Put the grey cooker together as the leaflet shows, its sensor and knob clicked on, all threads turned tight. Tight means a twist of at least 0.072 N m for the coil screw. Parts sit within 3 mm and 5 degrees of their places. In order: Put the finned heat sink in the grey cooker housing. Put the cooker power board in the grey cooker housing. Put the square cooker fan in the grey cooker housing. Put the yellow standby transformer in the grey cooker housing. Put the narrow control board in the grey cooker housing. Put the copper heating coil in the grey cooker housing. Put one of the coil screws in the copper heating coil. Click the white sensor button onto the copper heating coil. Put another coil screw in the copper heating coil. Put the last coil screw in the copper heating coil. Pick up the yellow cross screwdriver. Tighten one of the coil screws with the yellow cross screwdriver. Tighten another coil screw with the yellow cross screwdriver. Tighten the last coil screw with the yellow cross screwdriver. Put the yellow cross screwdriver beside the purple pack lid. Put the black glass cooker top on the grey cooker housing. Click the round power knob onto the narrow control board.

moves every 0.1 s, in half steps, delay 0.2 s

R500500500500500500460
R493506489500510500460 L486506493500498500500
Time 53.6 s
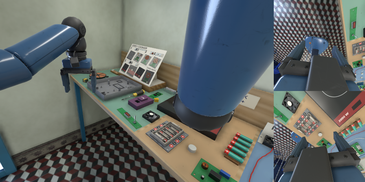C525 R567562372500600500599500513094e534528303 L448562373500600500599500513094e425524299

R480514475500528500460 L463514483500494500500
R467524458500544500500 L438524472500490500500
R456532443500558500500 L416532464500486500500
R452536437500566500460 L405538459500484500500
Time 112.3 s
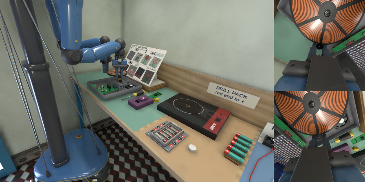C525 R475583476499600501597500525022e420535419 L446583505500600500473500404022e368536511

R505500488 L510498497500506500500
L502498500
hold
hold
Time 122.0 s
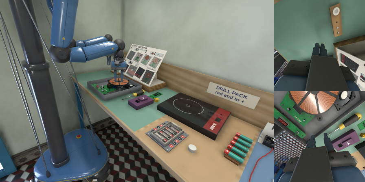C525 R476582460500600500598500520031e410533416 L444583557500600501600500509007e374535519

L582500417498546500500
L580500417498548498500
L580498417500548498500
L582498417500546500500
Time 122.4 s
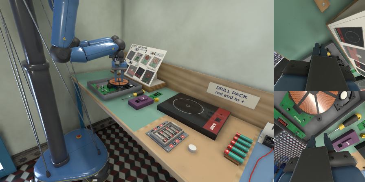C525 R476582460500600499598500520031e410533416 L462583539500600500596500473007e385533518

L582500417498546500500
L578502421498544500500
L567514434500540500500
L552526447500534498500
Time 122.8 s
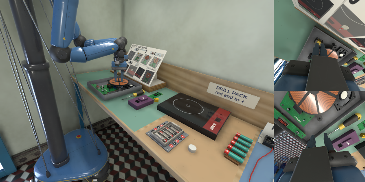C525 R476582460500600499598500520031e410533416 L479583521499600500581501442007e400527515

L537532462498528498500
L526532474498522498500
L513520487
L504506496500504500500
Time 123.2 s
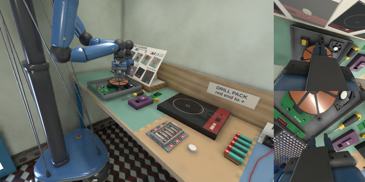C525 R476582460500600500598500520031e410533416 L489590511500600500566500425007e409522511

hold
hold
L498512502500498500500
L500524504500496500500
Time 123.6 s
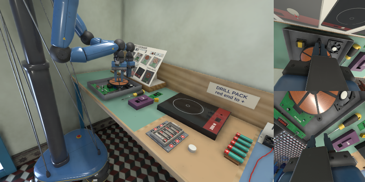C525 R476582460500600500598500520031e410533416 L489591511500600500565500424007e410521511

L500522502
L500514500
L500512500
L500510500
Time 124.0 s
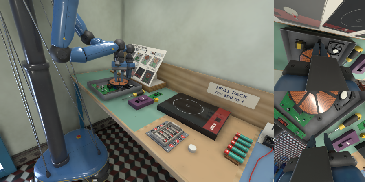C525 R476582460500600500598500520031e410533416 L489595511500600500566500425007e411521511

L500508500
L500504500
hold
hold
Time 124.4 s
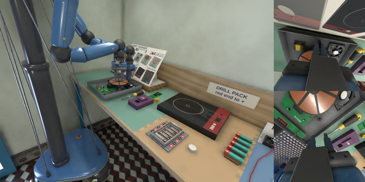C525 R476582460500600500598500520031e410533416 L489597511500600500566500425007e411520511

hold
L498500500
hold
hold
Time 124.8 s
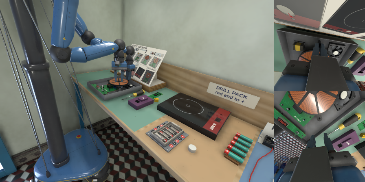C525 R476582460500600500598500520031e410533416 L489597511500600500566500425007e411521511

L498500500500500500510
L498500500500500500508
hold
hold
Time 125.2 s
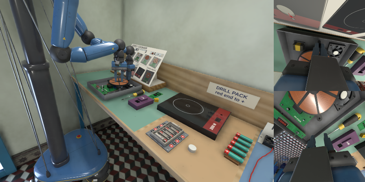C525 R476582460500600500598500520031e410533416 L489597511500600500566500425007e411521511

hold
hold
hold
hold
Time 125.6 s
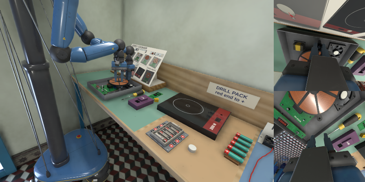C525 R476582460500600500598500520031e410533416 L489597511500600500566500425015e411521511

L500484500
L500456500500498500500
L491438509500494500523
L474434524500488500500
L453452545500482500500
